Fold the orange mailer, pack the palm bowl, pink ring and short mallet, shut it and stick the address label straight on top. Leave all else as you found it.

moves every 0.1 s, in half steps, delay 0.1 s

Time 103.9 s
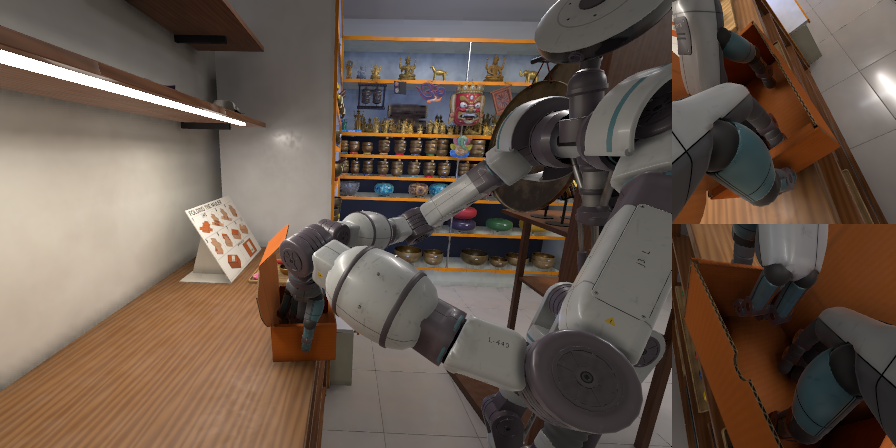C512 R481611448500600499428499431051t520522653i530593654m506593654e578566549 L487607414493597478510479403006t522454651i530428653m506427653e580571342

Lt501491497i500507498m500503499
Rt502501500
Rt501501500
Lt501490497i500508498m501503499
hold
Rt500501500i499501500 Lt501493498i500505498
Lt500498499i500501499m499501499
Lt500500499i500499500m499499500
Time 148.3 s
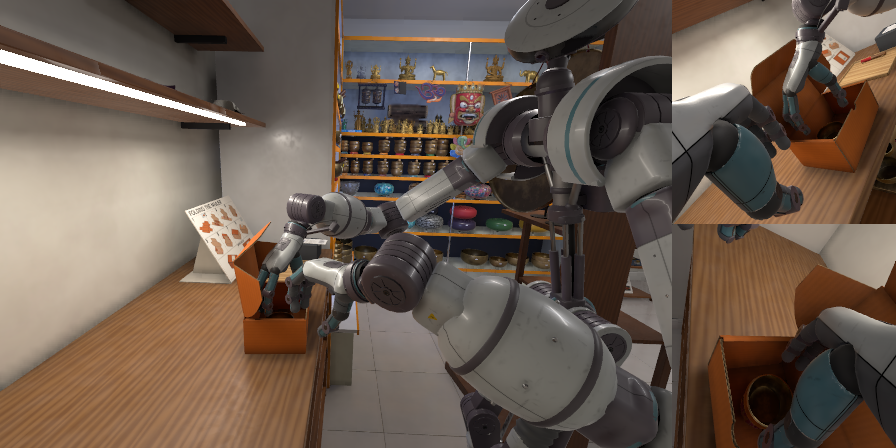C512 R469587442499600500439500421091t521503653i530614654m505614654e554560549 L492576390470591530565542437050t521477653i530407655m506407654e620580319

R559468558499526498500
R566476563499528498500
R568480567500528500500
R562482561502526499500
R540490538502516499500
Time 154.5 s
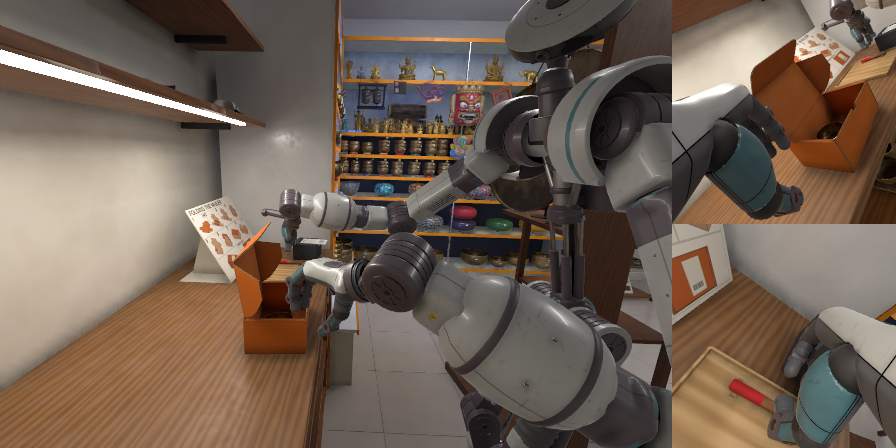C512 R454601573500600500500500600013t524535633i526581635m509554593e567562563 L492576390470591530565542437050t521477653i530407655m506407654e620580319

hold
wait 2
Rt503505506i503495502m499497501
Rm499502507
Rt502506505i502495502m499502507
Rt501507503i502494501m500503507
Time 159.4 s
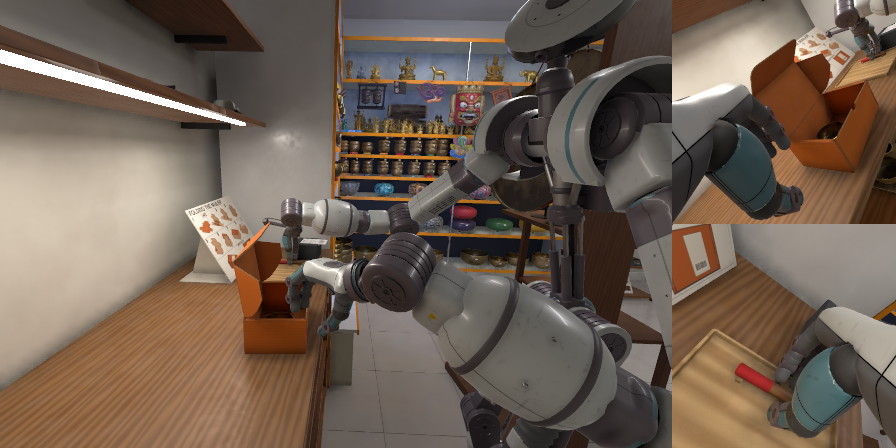C512 R455610572500600500500500600027t521532653i530579654m505579655e570565562 L492576390470591530565542437050t521477653i530407655m506407654e620580319

R501508502
hold
Rt500501500
R500502500t500502500
Rt497510500i500493499m500491498
Rt496510500
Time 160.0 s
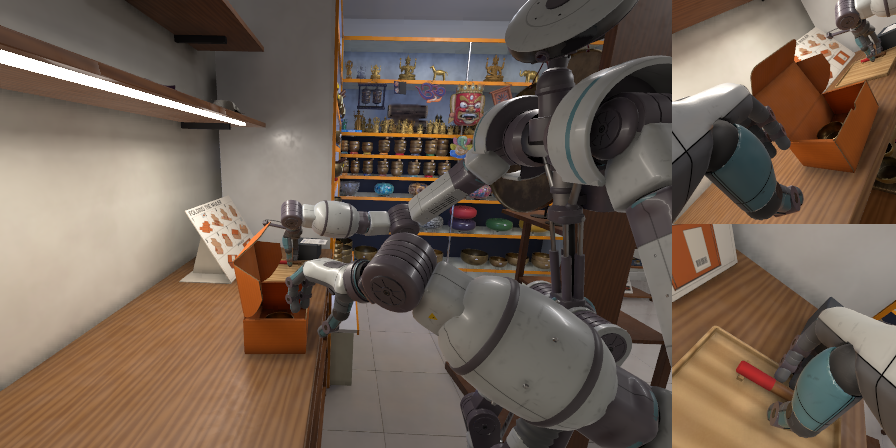C512 R455611572500600500500500600024t521533654i530578654m506577654e570565562 L492576390470591530565542437050t521477653i530407655m506407654e620580319

Rt495508500i500493500
Rt497502500i500494500m500497499
Rt500498501i501494500
Rt503497501i501491498
Rt505496501m500499500
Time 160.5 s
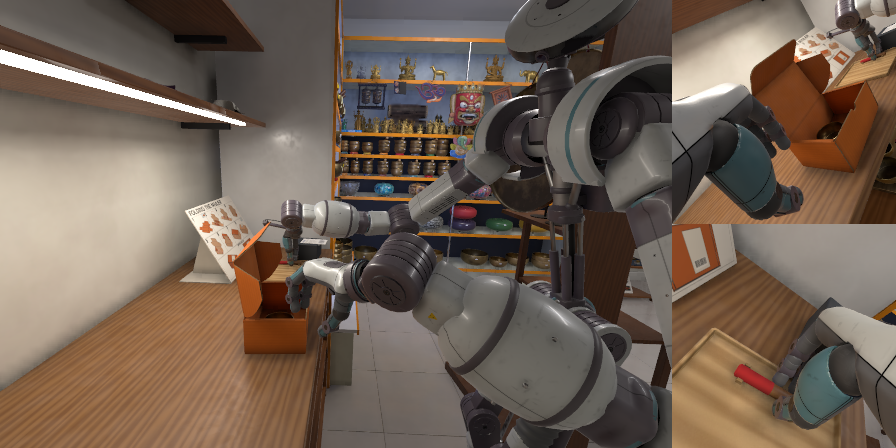C512 R455610572500600500500500600012t518538654i531570655m505571653e570565562 L492576390470591530565542436050t521477653i530407655m506407654e620580319

Rt507497501m500498499
Ri499496499
Ri499497499
Rt501500500
Rt498499500
Rt495499500
R500500497t493499500
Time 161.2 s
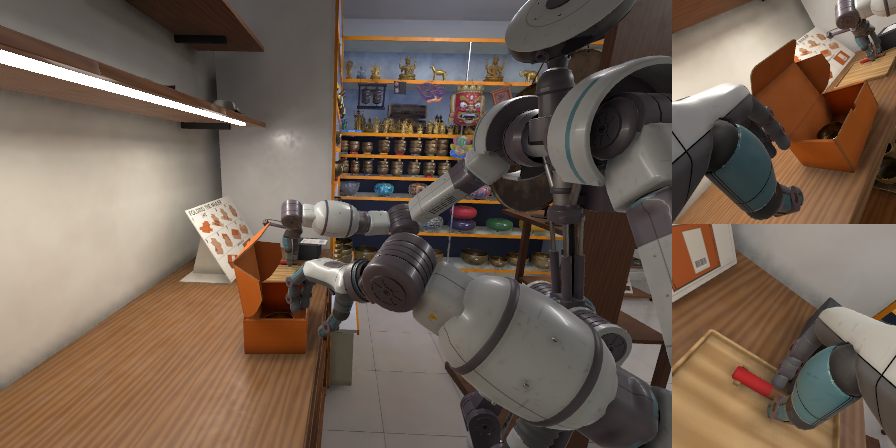C512 R455610572500600500500500600013t522535655i531568654m505570652e570565562 L492576390470591530565542437050t521477653i530407655m506407654e620580319

R500490497t492499500
R500476497t495500499i500497499
R499458498t498509498i500495498
R499448496t503508499
R499440491t504506500e488480511
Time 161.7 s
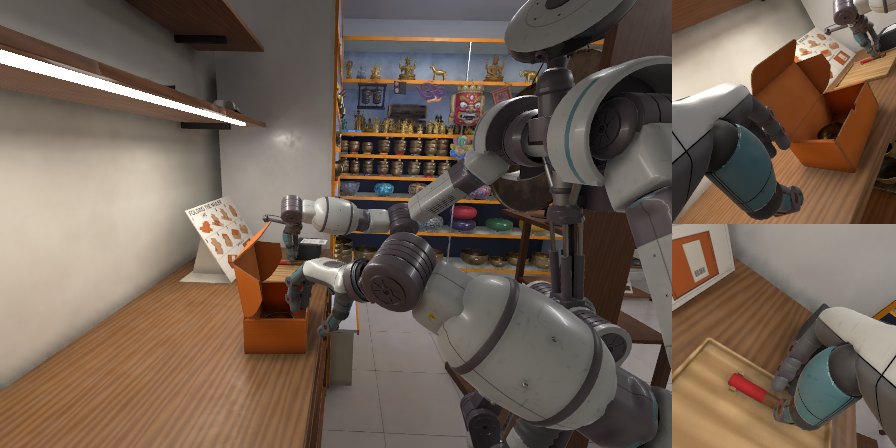C512 R455603571500600500500500600005t515540654i531562652m505570652e569564563 L492576390470591530565542437050t521477653i530407655m506407654e620580319

R500436490t504502500i500499500
R499434491t503500500
R500452493
R499474496
hold
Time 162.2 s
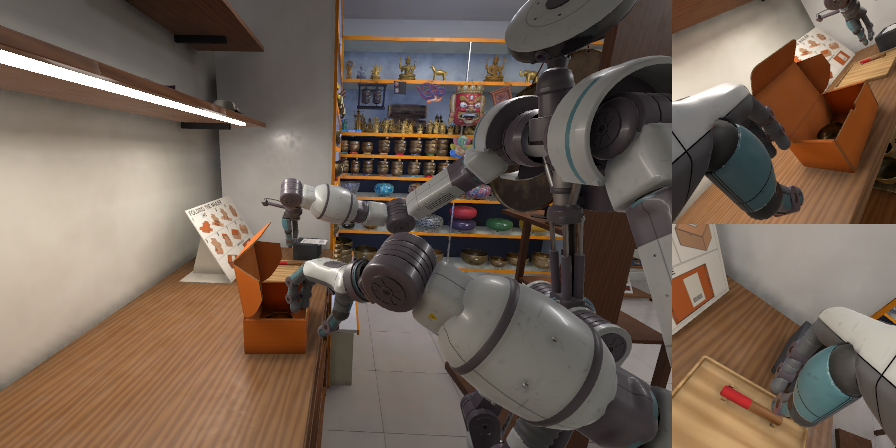C512 R455589569500600500500500600003t520542654i531562652m505570652e566560565 L492576390470591530565542437050t521477653i530407655m506407654e620580319

hold
hold
Rt502493500i499506501m500508502
Rt502492500m500509502
Ri499506501
Rt500497499i500506500m500503501
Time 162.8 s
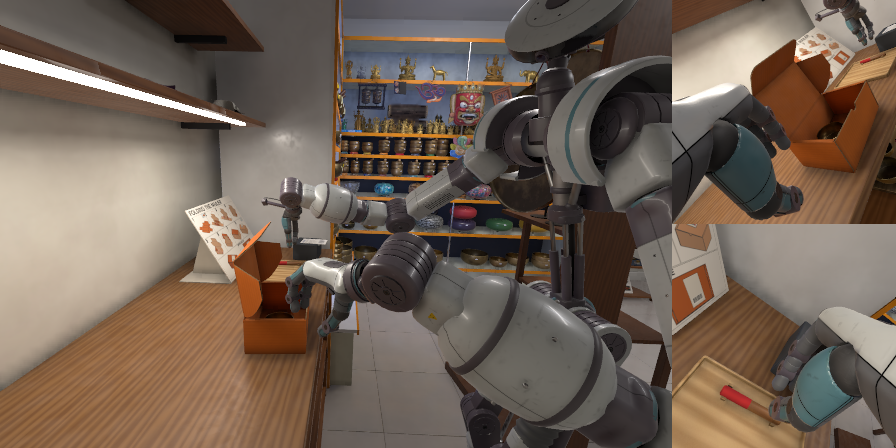C512 R455590569500600500500500600017t521535654i530567653m505578654e566560565 L492576390470591530565542437050t521477653i530407655m506407654e620580319

Ri500506500
Ri500508501
Ri500508502
hold
hold
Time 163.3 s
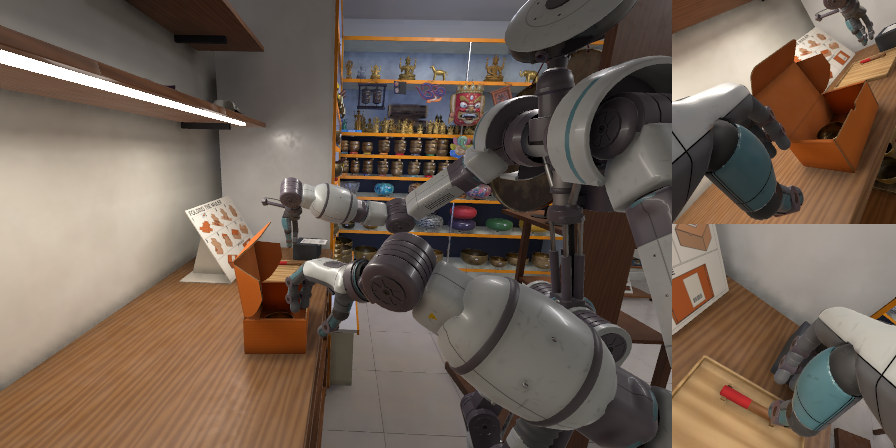C512 R455590569500600500500500600024t521534653i530578655m505579655e566560565 L492576390470591530565542437050t521477653i530407655m506407654e620580319

R500532500
R500564500
R502582499
R499570498e511518492
R500554500
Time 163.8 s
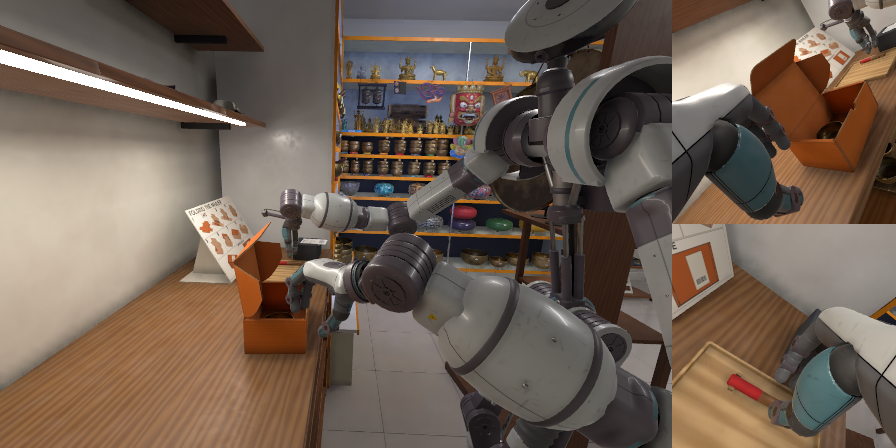C512 R455604569501600500500500600024t521534653i530579655m505579655e568564562 L492576390470591530565542437050t521477653i530407655m506407654e620580319

R500540500
R500528500
R500524500
R500514500
R500506500
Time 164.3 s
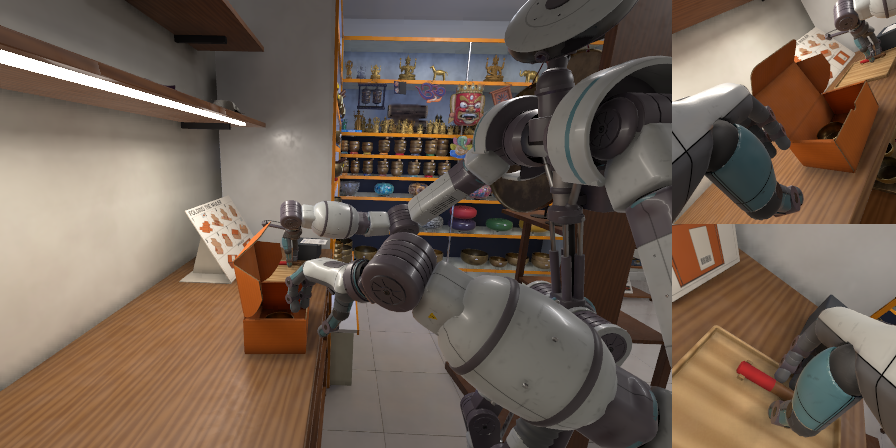C512 R455611569500600500500500600024t521534653i530579655m505579655e569565561 L492576390470591530565542437050t521477653i530407655m506407654e620580319

hold
Ri500502500
Rt499501501
Rt497502501i501501500
hold
Rt496501500i500499500
hold
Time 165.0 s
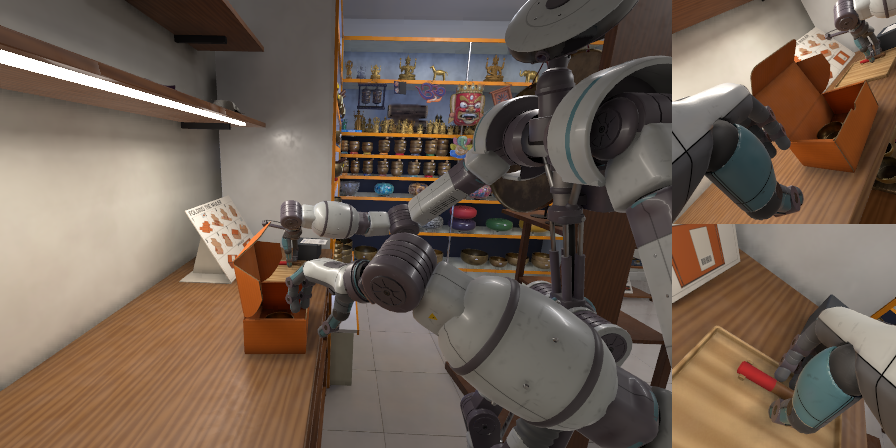C512 R455611569500600500500500600023t519536654i530579655m505579655e569566561 L492576390470591530565542437050t521477653i530407655m506407654e620580319

hold
Rt498500500
Rt499500500
Rt500500499
Rt501500500
Rt502500500
hold
Rt502500500
hold
R500502500
R500500500
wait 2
Rt499500500
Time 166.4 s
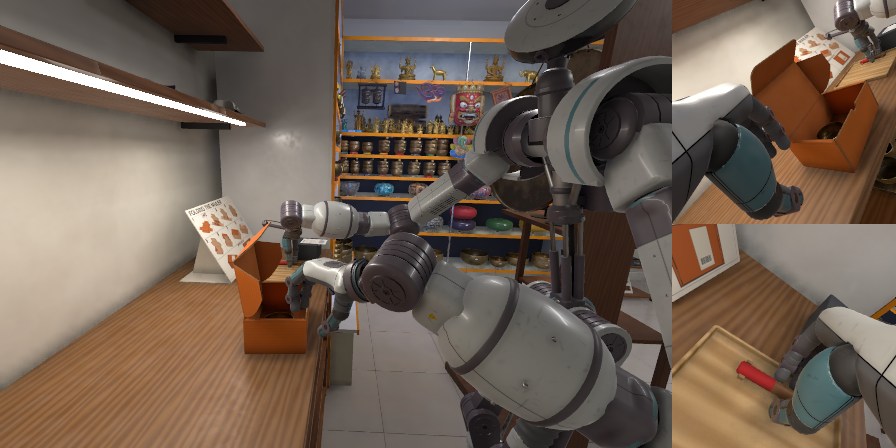C512 R455611569500600500500500600023t520535653i530579655m505579655e569566561 L492576390470591530565542437050t521477653i530407655m506407654e620580319

hold
Rt498500500
R500500500
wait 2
Rt500501501
hold
Rt501502500
Rt501504500
Rt501505500
Rt501504500
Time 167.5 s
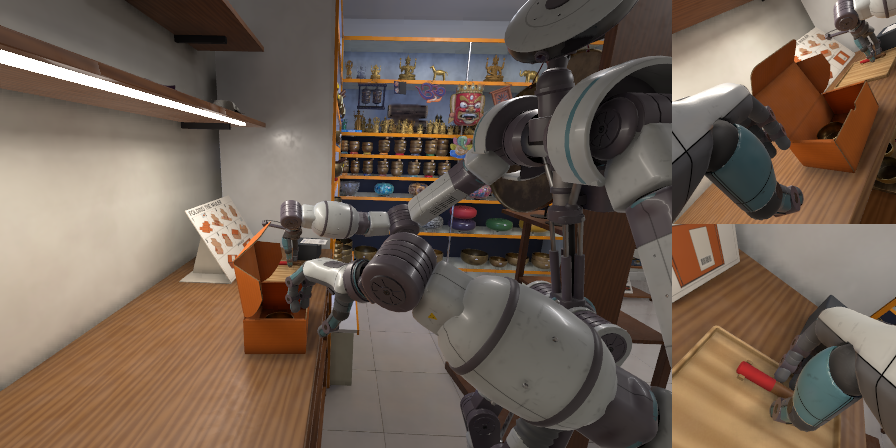C512 R455610569500600500500500600021t520538654i530579655m505579655e569566561 L492576390470591530565542437050t521477653i530407655m506407654e620580319

Rt501506499
Rt501506499
Rt501506499
Rt501505499
Rt501505499
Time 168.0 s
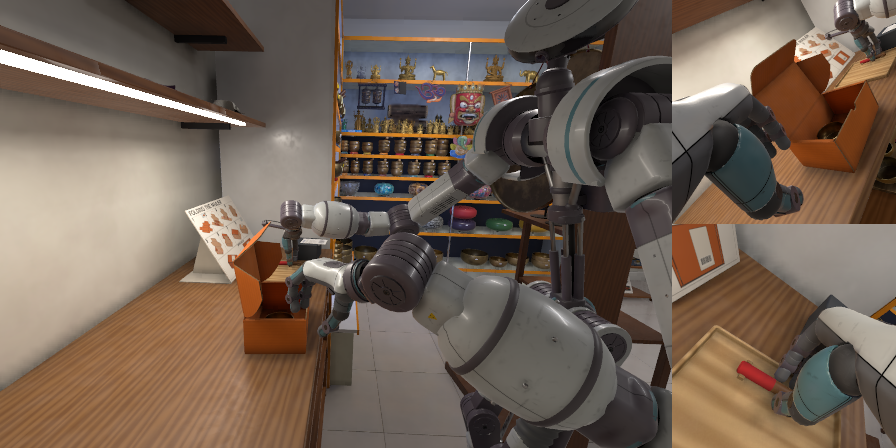C512 R455611569500600500500500600013t521546653i530579655m505579655e569566561 L492576390470591530565542437050t521477653i530407655m506407654e620580319

Rt501506499m501500500
R500498500t501506498i500498499
R500492500m501500499
R500486497t500504499
R501484487t500504499i499497499m499499499
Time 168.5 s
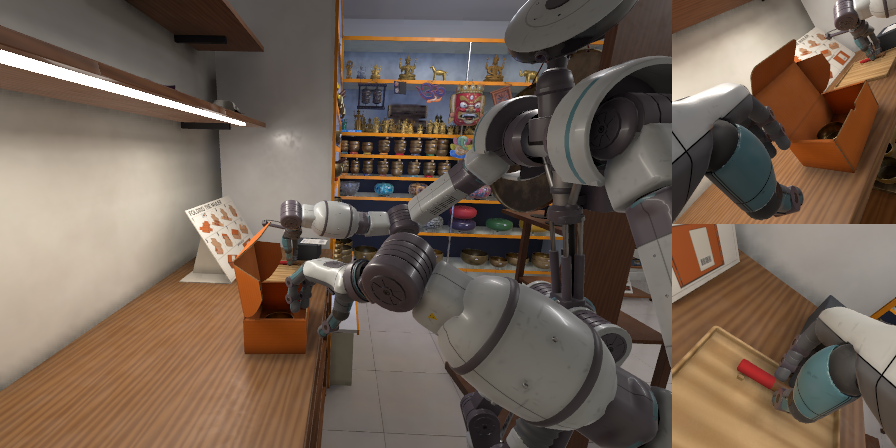C512 R455609569500600500500500600011t522549652i530580655m506580655e569565561 L492576390470591530565542437050t521477653i530407655m506407654e620580319

R500490476i499498500m499498500
R499496464t501503499
R498500457
R497500455
R498498460e491502484
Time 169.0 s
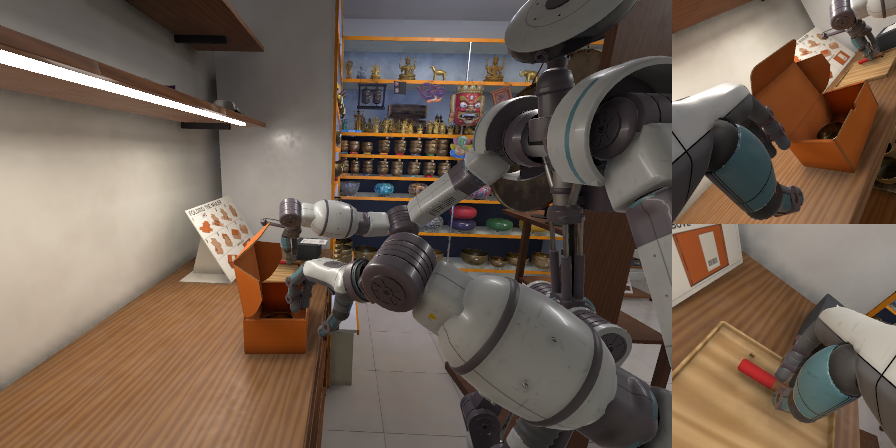C512 R455608561500600500500500600010t522549653i529580655m505579655e568567557 L492576390470591530565542437050t521477653i530407655m506407654e620580319

R498498474e494500492
R500500490e496498498
hold
hold
hold
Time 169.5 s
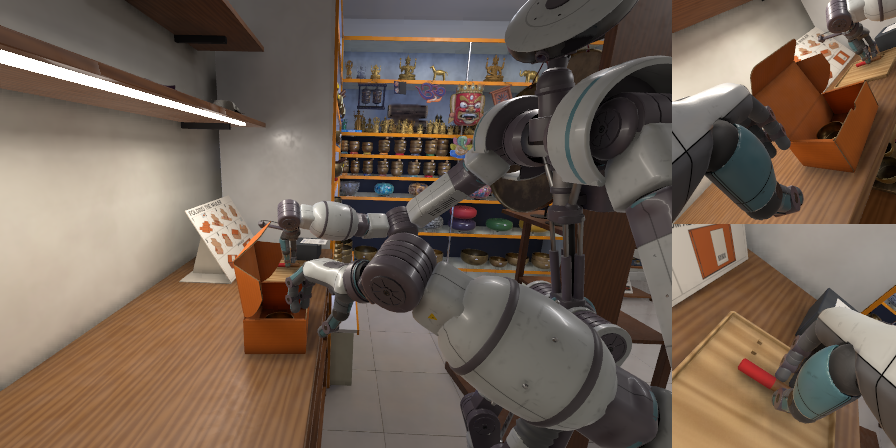C512 R455608557500600500500500600010t522549653i529580655m505579655e567567556 L492576390470591530565542436050t521477653i530407655m506407654e620580319

hold
R507466485
R513438473
R513440471
R509464471500496500500e494480519
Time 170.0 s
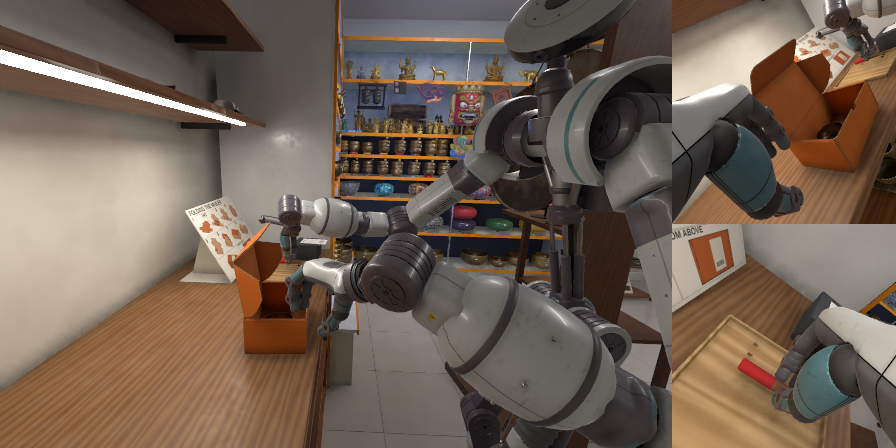C512 R456599553500600500500500600010t522549653i529580655m505579655e566566557 L492576390470591530565542437050t521477653i530407655m506407654e620580319

R506478471500494500500e485432568
R512480479499496498500e483410586
R519484486498498497500e492436557
R526484464496492498500e497454540
R532476432497484500500e492446540
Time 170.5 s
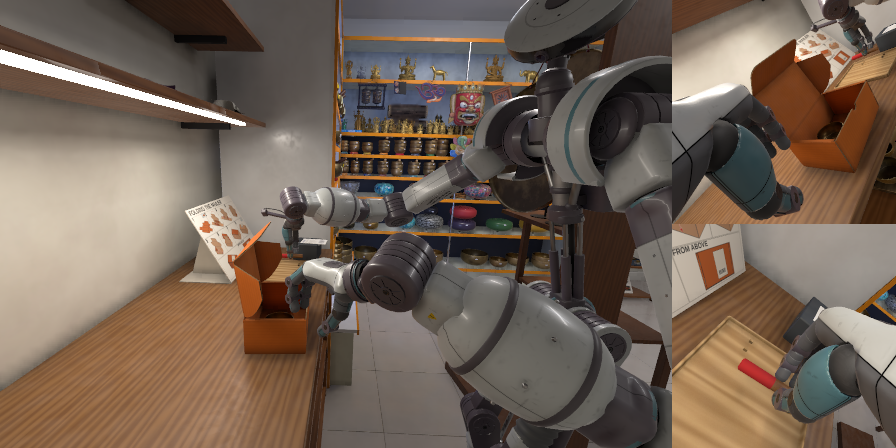C512 R460594547500600501496499600010t522549653i529580655m505579655e564551571 L492576390470591530565542436050t521477653i530407655m506407654e620580319

R542474418499480498500e487436539
R545476413498480497500e482440530
R545476413498480497500e481444521
R545478413498480497500e477448512
R545476413496480498500e472450506
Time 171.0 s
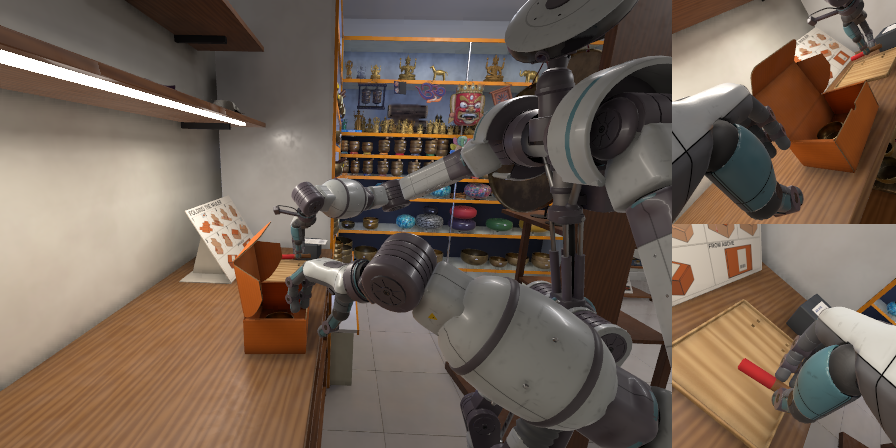C512 R470588525500600501478499598010t522549653i529580655m505579655e559537577 L492576390470591530565542437050t521477653i530407655m506407654e620580319

R543476412496480498500e470452500
R539478410499480498500e461448491
R530480409499480498500e451438484
R525486408498480497500e444432474
R519490407498480497500e439428463
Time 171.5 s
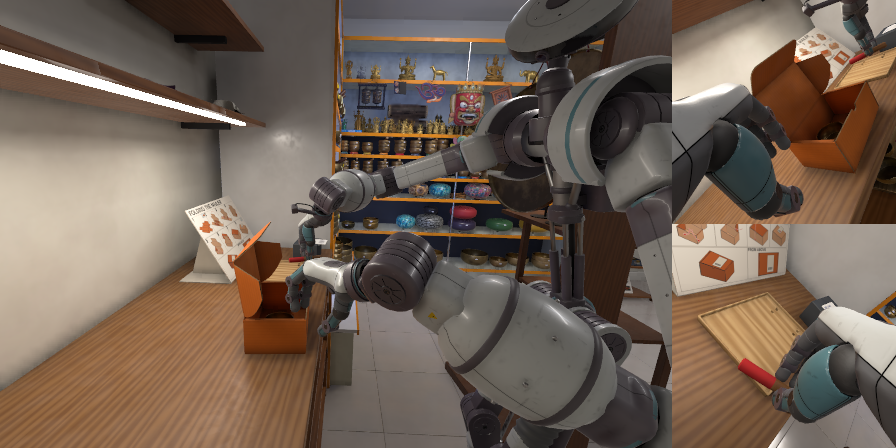C512 R480583502499600500461499592010t522549653i529580655m505579655e549523574 L492576390470591530565542436050t521477653i530407655m506407654e620580319

R509490404499480498500e434422454
R503496406499480498500e433422442
R495500408499482498500e439430436
R487500413499482498500e449458436
R477504420499484498500e460488438
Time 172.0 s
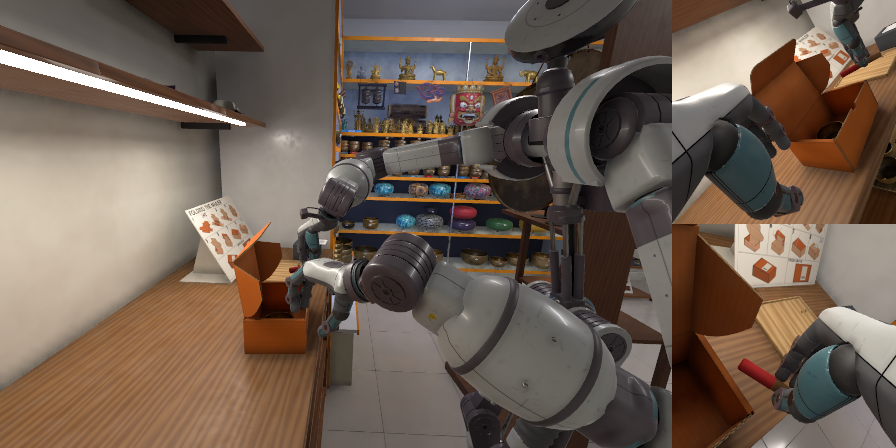C512 R481581478500600500446500584010t522549653i529580655m505579655e533505559 L492576390470591530565542436050t521477653i530407655m506407654e620580319

R466512429499486498500e467506440
R451512439498490501500e472506441
R445520448498492501500e476508446
R452536461498494501500e483516456
R464554474e491528464
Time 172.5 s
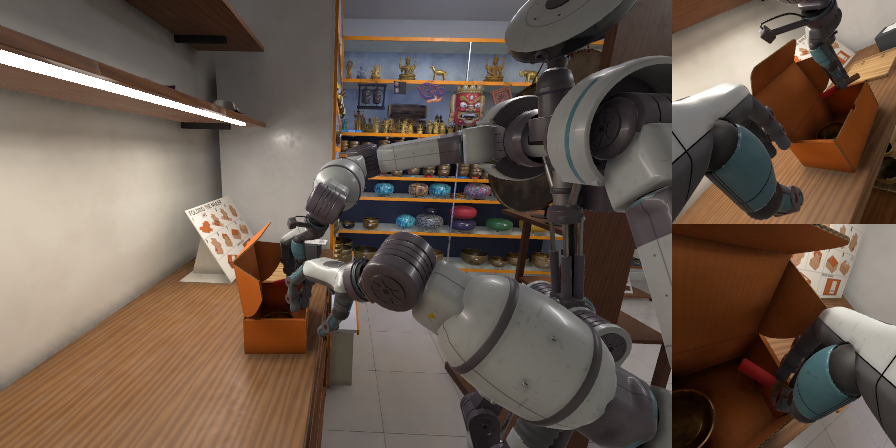C512 R471585461501600500438500578010t522549653i529580655m505579655e525507544 L492576390470591530565542436050t521477653i530407655m506407654e620580319

R479572488e500536476
R490584497e503542483
R500582503
R501568502
R500550503t499499500i501498499
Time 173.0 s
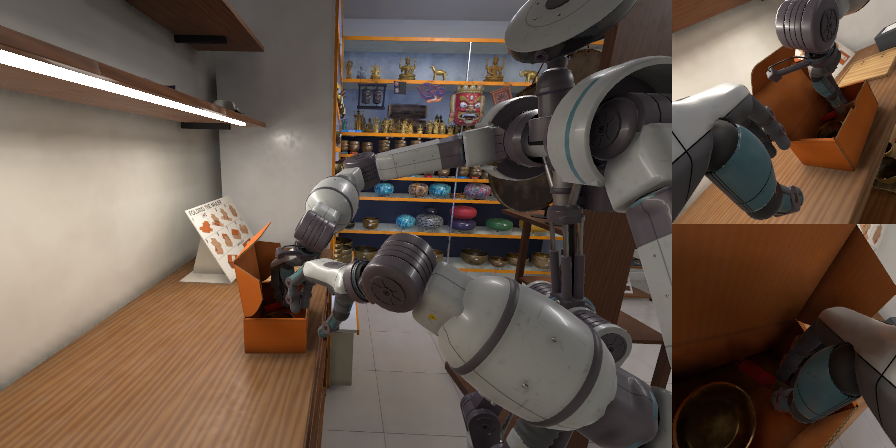C512 R467604459501600500437500578010t522549653i529580655m506579655e526517539 L492577390471591530565542437050t521477653i530407655m506407654e620580319

R501538502
R501522502i501497499
Rt499501500
Rt500503500
Rt500503500
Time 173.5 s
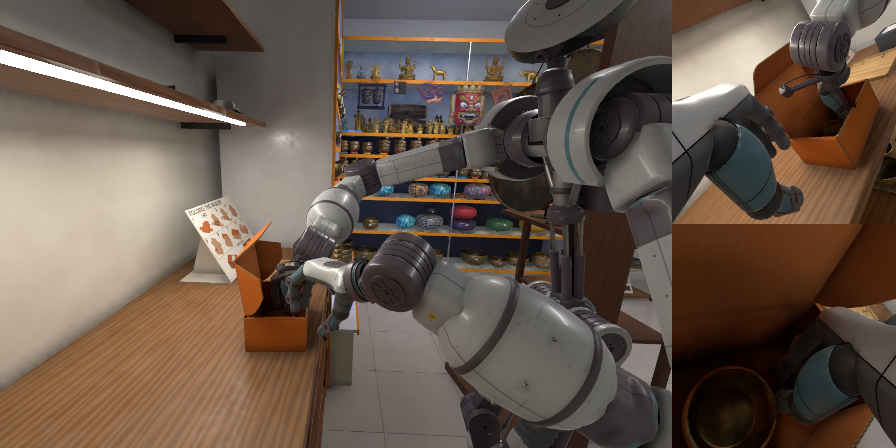C512 R467610459500600500437500578011t521547653i530578654m506579654e526520539 L492576390470591530565542437050t521477653i530407655m506407654e620580319

Rt501497500i499499500
Rt502498500
Rt503498500
Rt503498499
R500502500
Rt500498499i501500500
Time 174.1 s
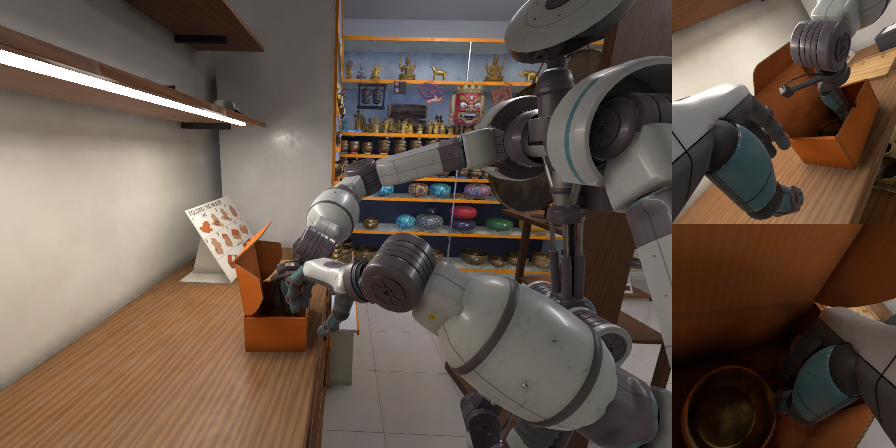C512 R467610459500600500437500578013t524545653i529578654m506578654e526520539 L492576390470591530565542437050t521477653i530407655m506407654e620580319

Rt497495501
Rt495495501i501501501
Rt496497500
Rt499499500
Rt501500500i499501500
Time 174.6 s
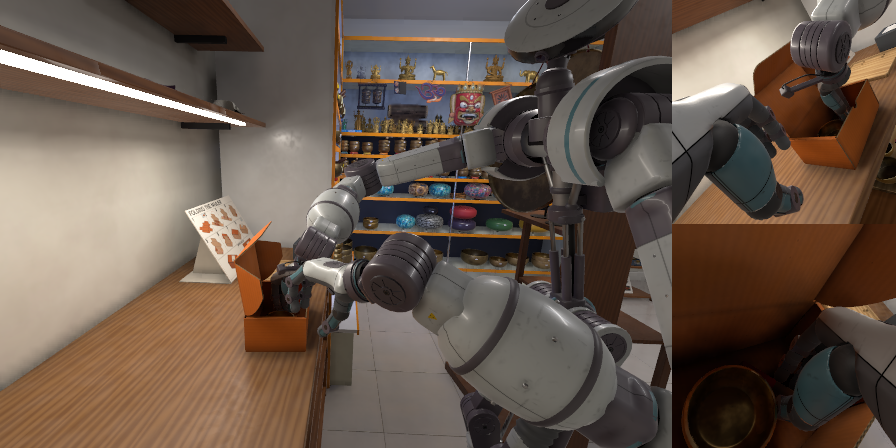C512 R467610459500600500437500578019t521540653i530579655m506578654e526521539 L492576390470591530565542437050t521477653i530407655m506407654e620580319

Rt502501500i499502500
hold
Lm500499500
R502484499i500500499e496484501 Lt500504500i500496500m500496500
R502460496 Lt500507500i500493500m500492500
R503428493i500499499 Lt500509500i500491500m500491500
R508412494e494456512
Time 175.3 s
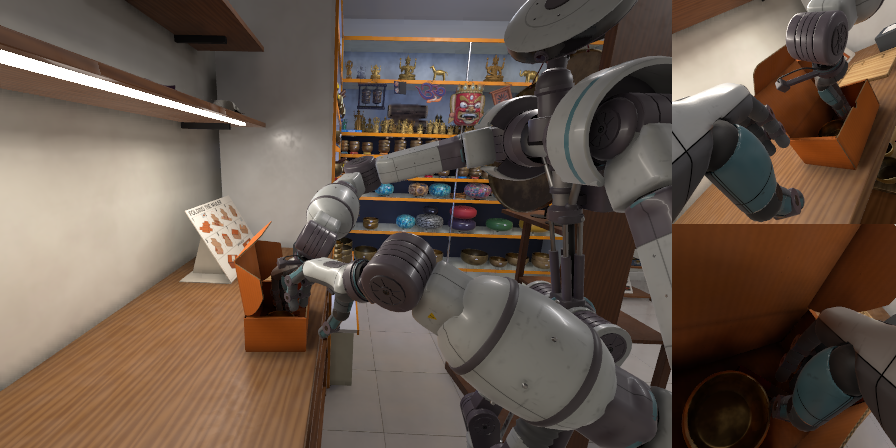C512 R467603458500600500437500578018t522541653i529579654m506578654e526516540 L492576390470591530565542437063t521483653i530400655m506400655e620580319

R514406499502494499500i501500500e496448522
R521412512502488499500i500500501e504448536
R534434530500478497500t499500500e517456561
R546448546499468498500e531458584
R553462556499460498500e543460597
